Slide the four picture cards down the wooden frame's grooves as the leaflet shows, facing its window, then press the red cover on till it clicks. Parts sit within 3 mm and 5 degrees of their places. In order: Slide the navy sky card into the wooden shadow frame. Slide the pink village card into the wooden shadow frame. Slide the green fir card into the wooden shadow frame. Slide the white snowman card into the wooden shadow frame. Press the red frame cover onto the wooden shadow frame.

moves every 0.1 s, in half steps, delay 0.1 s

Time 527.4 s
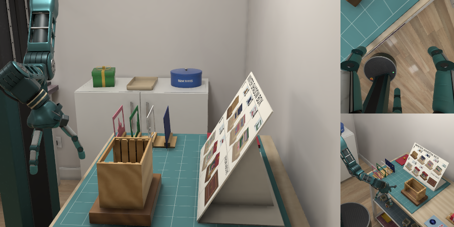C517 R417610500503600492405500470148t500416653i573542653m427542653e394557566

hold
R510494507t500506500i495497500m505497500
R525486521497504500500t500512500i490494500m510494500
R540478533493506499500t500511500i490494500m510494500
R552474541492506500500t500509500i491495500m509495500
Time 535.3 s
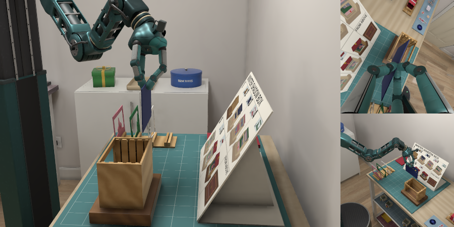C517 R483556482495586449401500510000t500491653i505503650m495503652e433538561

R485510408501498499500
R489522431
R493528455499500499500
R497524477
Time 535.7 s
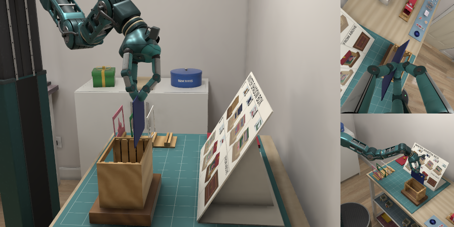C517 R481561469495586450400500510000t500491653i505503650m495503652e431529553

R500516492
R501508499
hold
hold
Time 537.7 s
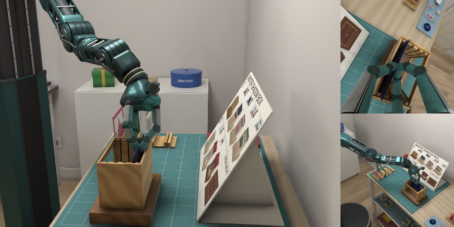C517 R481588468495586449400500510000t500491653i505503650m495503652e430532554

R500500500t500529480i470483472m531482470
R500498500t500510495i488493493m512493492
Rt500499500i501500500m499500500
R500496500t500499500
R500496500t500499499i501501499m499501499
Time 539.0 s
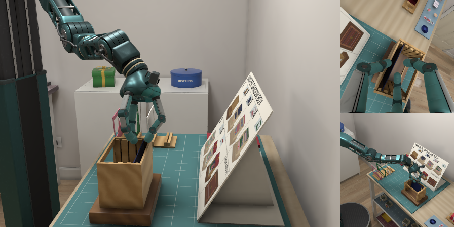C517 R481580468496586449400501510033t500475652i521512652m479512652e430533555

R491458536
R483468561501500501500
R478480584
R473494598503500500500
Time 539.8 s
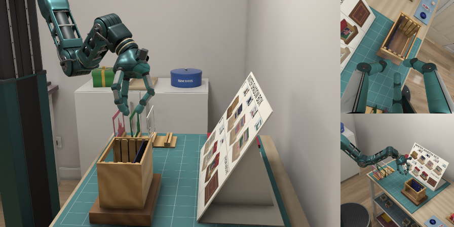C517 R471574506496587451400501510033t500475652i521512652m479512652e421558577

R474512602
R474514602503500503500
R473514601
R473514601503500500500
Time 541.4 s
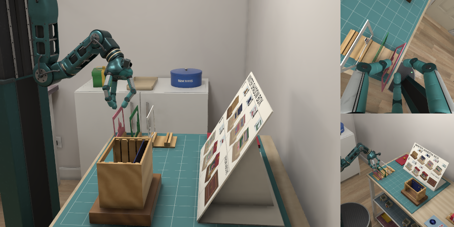C517 R454592573496589455400500509033t500475652i521512652m479512652e383573618

hold
hold
hold
R499510499t500505500i496498500m504498500
R499522499
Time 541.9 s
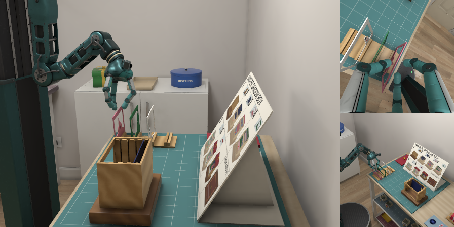C517 R454593573496589455400501509032t500476652i521512652m479512652e383573618

R499526499t500505500i496498500m504498500
R500522500t500505500i496498500m504497500
R504512501t500505500i496498500m504497500
R507504501t500505500i496498500m504497500
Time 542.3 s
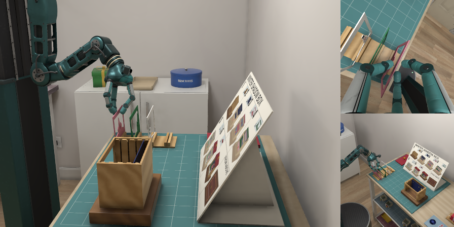C517 R454598573496589455400500509020t500483652i516509652m484509653e381573618

R510500498t500505500i496497500m505497500
R510500498t500505500i496497500m505497500
Rt500505500i496497500m505497500
Rt500505500i495497500m505497500
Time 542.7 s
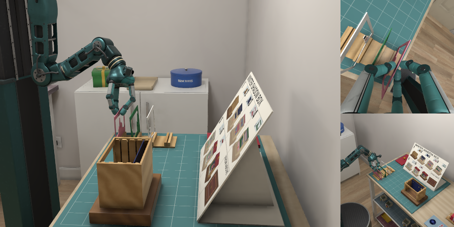C517 R456598573496589455400500509008t500489653i511506653m489506653e382573618

Rt500500499i495497500m505497500
R500498500t500499499i500500499m506496499
R500494500t500515492i484490489m518490488
R500488500t500529482i470482473m531482471
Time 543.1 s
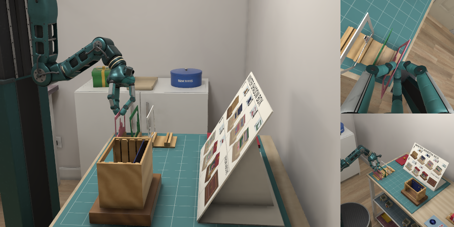C517 R456598573496589455400500509004t500488653i508505652m493504654e382573618

R500480500t500537472i462478458m539478455
R500472500t500535473i463479460m538478457
R500466500i464479461m537479458
R500466500
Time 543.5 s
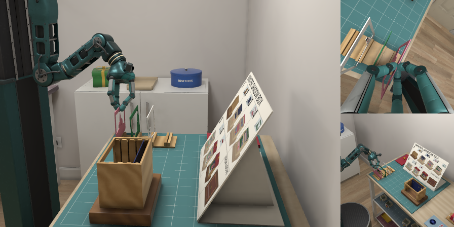C517 R456592573496589455400501509000t500491652i505503650m495503651e385573617

R500474500
R500484500500500503500
R501490499
hold
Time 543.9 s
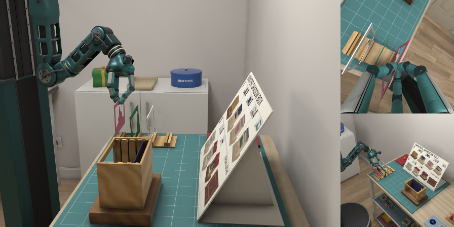C517 R456587573495589455400499509000t500491652i505503650m495503651e388573616

R500500500
hold
R500498500
R505484489
R511466474501500501500
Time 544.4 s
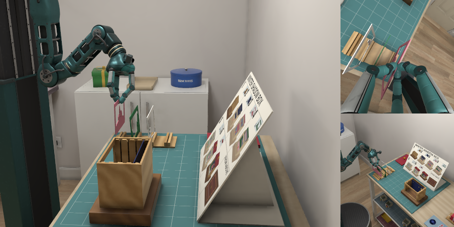C517 R456586572495589455400500509000t500491652i505503650m495503651e390573616

R513454452502500504500
R514448430
R512446415502500504500
R511448408502500504500
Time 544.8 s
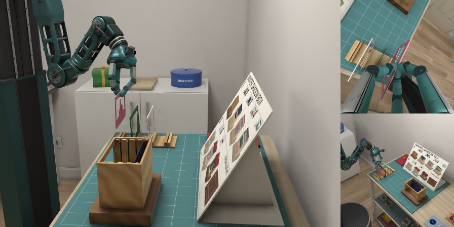C517 R458577561494589456400497509000t500491652i505503650m495503651e405571607

R510450402500498503500
R512456401
R515460401
R520464401
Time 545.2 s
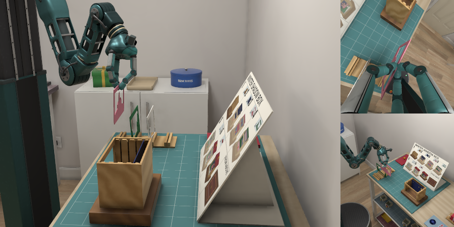C517 R461566537492590456400495508000t500491652i505503650m495503651e418565591

R523468400
R523472400499500499500
R523476398498500496500
R523478398
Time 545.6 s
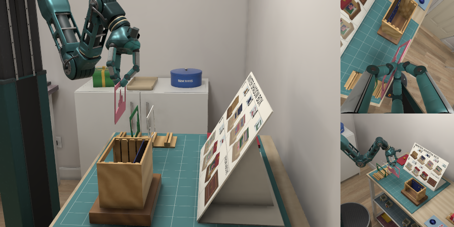C517 R465560518492590456400496508000t500491652i505503650m495503651e424556576

R523482398497500497500
R524486396498500496500
R523492395498500496500
R524496396498500496500
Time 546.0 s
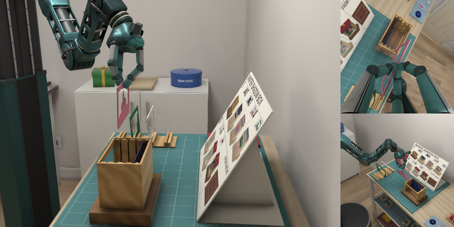C517 R471556492494590456400498509000t500491652i505503650m495503651e427544562

R523504400497500494500
R520510406
R517522427
R513528452
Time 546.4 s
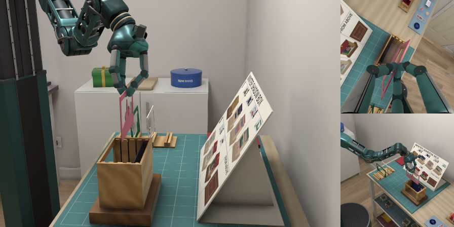C517 R475559472496590456400500509000t500491652i505503650m495503651e428531552

R508526474
R504518490
R501510499
R501504501500500497500
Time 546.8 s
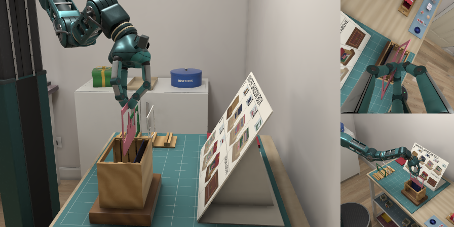C517 R476563468496589456400500509000t500491652i505503650m495503651e428529551

hold
hold
R500506500
R500510500500500503500
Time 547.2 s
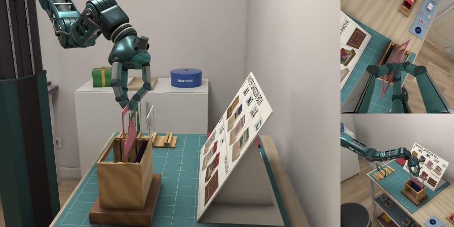C517 R476563468497590456400501509000t500491652i505503650m495503651e428529551

R499516501
R500522500
R500534500
R500542500
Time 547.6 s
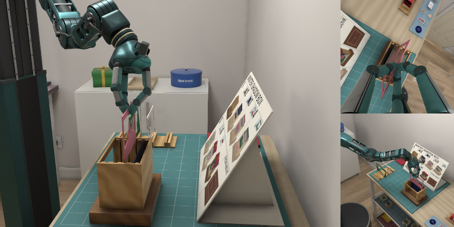C517 R476568468496590456400500509000t500491652i505503650m495503651e428530551

R499552501
R501558501
R501562501
R501560501
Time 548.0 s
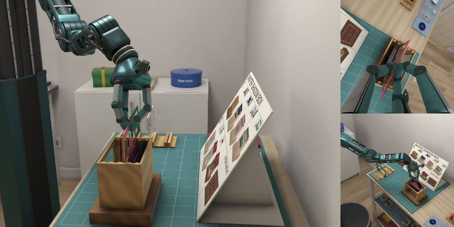C517 R476580468496590456400500509000t500491652i505503650m495503651e427532552

R500550500
R500534500
R500520500
R500510500
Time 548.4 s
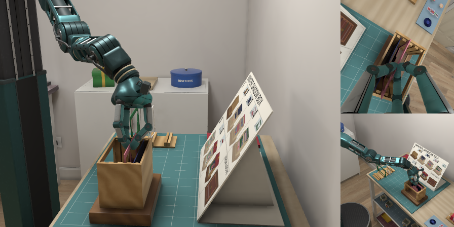C517 R476588468496590456400500509000t500491652i505503650m495503651e427532552

hold
hold
R500500500
hold
Rt500528481i471483473m530483472
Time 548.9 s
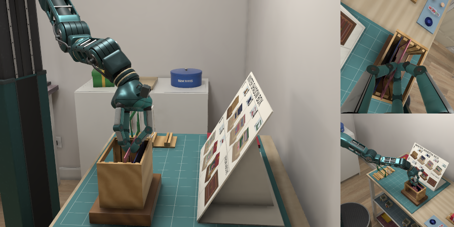C517 R476589468496590456400500509000t500491652i505503650m495503651e427532552

R500498500t500510495i489493493m512493493
Rt500499500i501500500m499500500
R500496500t500499500
R500496500t500499499i501501499m499501499
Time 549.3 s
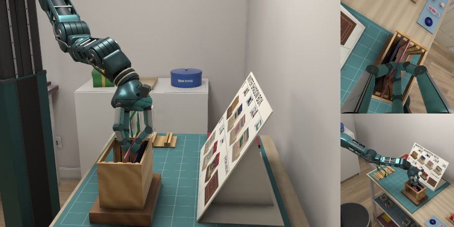C517 R476589468496590456400500509002t500488653i507504651m493504652e427532552

R500496500t500499499i501501499m499501499
R500496500t500495499i505503500m494503499
R501494501t500488500i513507501m487508500
R501490501t500487500i514508502m485509500
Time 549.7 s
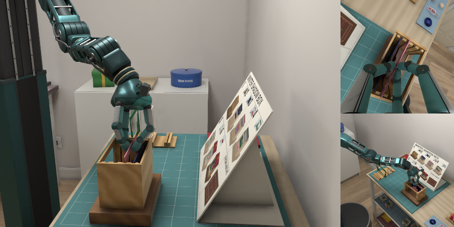C517 R476587468496590456400500509020t500480652i515509651m485509651e427533553

R499486501t500493501i509505502m490506501
R499480501m496502501
R500472500
R500466503
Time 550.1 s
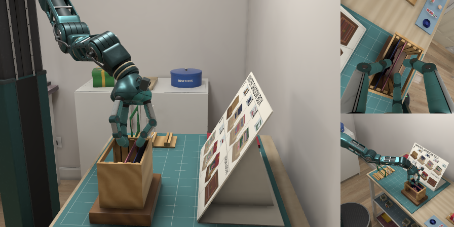C517 R476582468496590456400500509033t500476653i521512652m478512652e427533553

R500460514
R498458531
R494466558
R492480581
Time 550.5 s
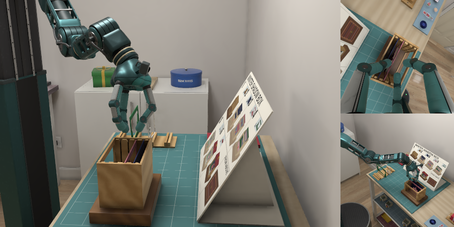C517 R475575475496589455400500509033t500476653i521512652m479512652e426539557

R491492596
R491500602
R492508603499500501500
R492512603
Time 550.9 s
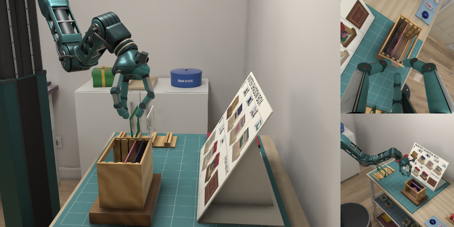C517 R473574497497589455400501508033t500476653i521512652m479512652e423553572

R491512602
R491512602
R491514602
R491514602
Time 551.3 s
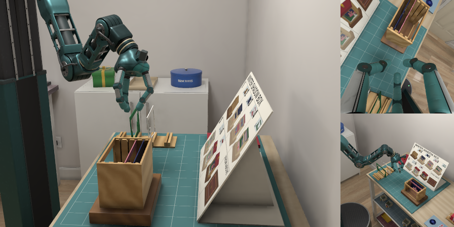C517 R472577519497589454400501508032t500476653i521512652m479512652e418563586

R491514602
R491514602499502501500
R491516599
R491518599
